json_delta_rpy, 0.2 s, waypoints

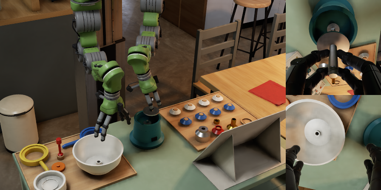R 493 -369 183, 0 0 -100, -14 99 0, 126, tips 18 -74 147, 18 74 147, -18 74 147, -18 -74 147. L 475 -127 188, 16 27 -95, -87 50 0, 10, tips 18 12 146, 18 -14 146, -18 -5 142, -18 5 142. Base. Camera 1540 -1131 1144, -64 56 -53, 65 76 2

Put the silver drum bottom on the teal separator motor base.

{"right": {"position": {"x": -0.1, "y": 0.9, "z": 0.7}, "rotation": {"roll": -0.2, "pitch": 0.0, "yaw": -0.4}}, "left": {"position": {"x": -7.4, "y": -14.8, "z": -6.0}, "rotation": {"roll": -0.7, "pitch": -0.1, "yaw": 0.0}, "grip": 0.00, "thumb": {"thumb_x": 0.0, "thumb_y": -15.6, "thumb_z": -7.1}, "index": {"index_x": 0.0, "index_y": 23.0, "index_z": -11.0}, "middle": {"middle_x": 0.0, "middle_y": 13.8, "middle_z": -7.0}, "ring": {"ring_x": 0.0, "ring_y": -13.8, "ring_z": -7.0}}, "base": {"forward": -0.1, "left": -0.3, "turn_left": 0.0}}
